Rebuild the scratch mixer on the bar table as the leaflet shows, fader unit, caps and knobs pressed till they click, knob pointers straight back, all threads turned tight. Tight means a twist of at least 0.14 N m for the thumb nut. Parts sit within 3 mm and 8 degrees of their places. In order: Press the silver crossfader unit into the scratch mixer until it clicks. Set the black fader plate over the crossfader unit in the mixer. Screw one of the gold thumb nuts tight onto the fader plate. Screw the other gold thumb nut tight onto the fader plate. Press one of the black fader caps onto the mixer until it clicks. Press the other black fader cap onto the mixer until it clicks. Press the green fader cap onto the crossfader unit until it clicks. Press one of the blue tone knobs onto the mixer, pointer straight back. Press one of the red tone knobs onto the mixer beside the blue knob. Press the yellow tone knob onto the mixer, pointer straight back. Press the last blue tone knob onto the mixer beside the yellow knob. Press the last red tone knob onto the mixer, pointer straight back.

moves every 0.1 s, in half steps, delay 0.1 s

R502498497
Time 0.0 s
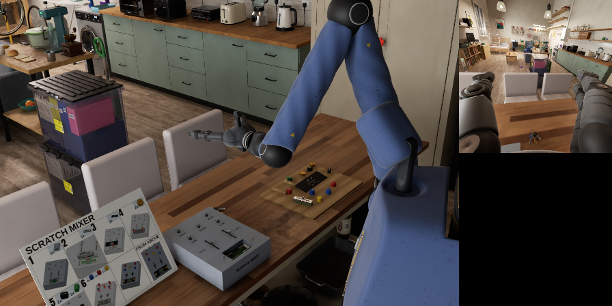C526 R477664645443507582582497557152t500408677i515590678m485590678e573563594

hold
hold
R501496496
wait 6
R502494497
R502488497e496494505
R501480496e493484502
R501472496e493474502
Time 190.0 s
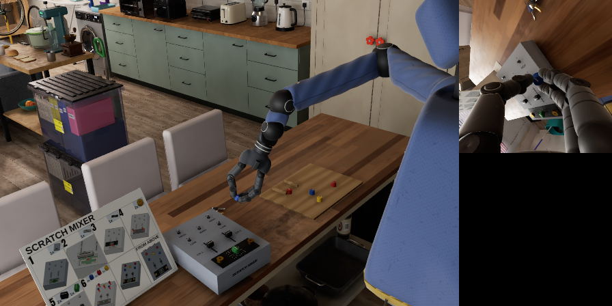C526 R491725629459591489591540490008t500485676i515515677m485516678e620622683

R439510459505504464500
R446514465506504464500e343466445
R451520467510504465500
R459522471510504465500e360476431
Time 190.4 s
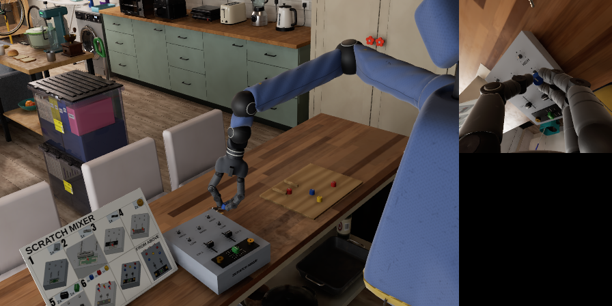C526 R480728622480598493598519488008t500485676i515515677m485516678e595616675

R471526479512502468500e374468427
R483524487509502478500e411470442
R493518494505502489500
R501508498503500497500
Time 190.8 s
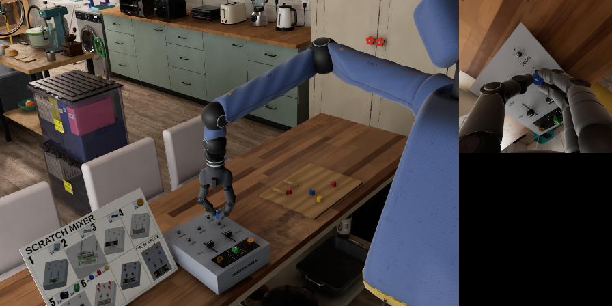C526 R475734619500600499599500487008t500485676i515515677m485516678e568610659

hold
hold
hold
hold
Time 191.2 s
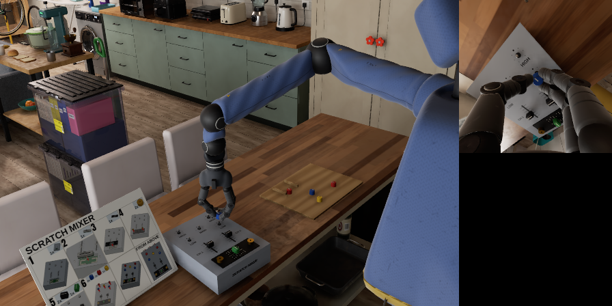C526 R475735619500600500599500487008t500485676i515515677m485516678e568610659

hold
R499500498501500496500
R497502497501502490500e468492476
R495504496501502490500e463482470
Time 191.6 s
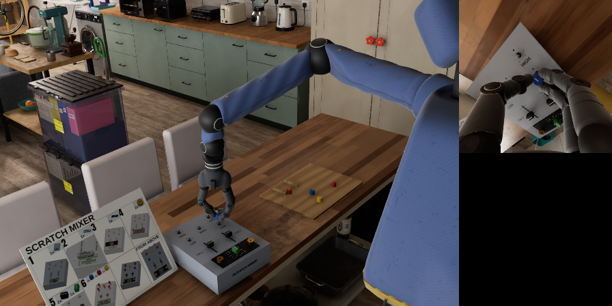C526 R475736619502600500599498487008t500485676i515515677m485516678e567610658

R497506497502500494500
R499508496e488496490
R503508497e492498493
R501504498
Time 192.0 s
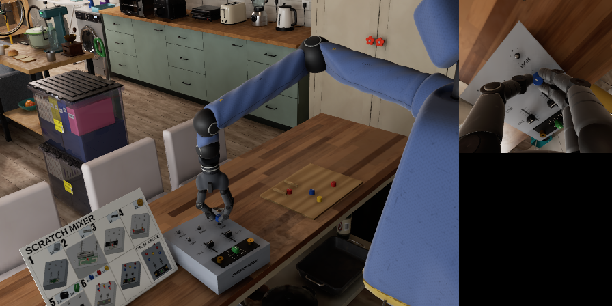C526 R475738619506600501599494487008t500485676i515515677m485516678e562607654

R501506498
R501506496
R501506496
R501498496
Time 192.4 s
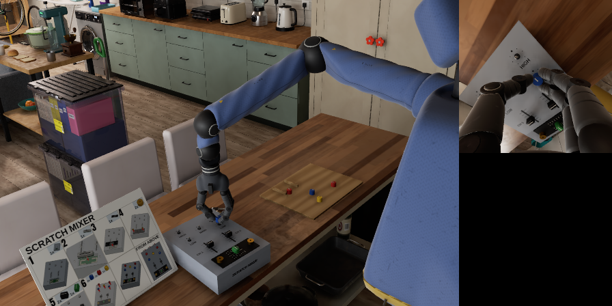C526 R475739619506600501599494487007t500485676i515514677m485516677e561607654

hold
hold
hold
hold
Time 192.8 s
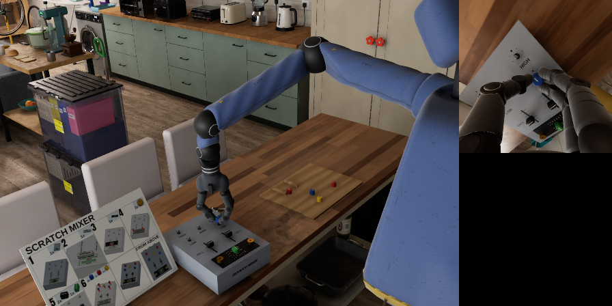C526 R475739619506600501599494487007t500485676i515514677m485516677e561607654

hold
R499498498
R496498499
hold
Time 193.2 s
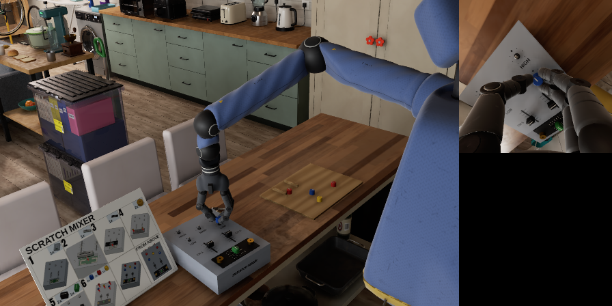C526 R475739619506600501599494487007t500485676i515514677m485516677e561607654

R497500495
hold
R500498494
R502498494
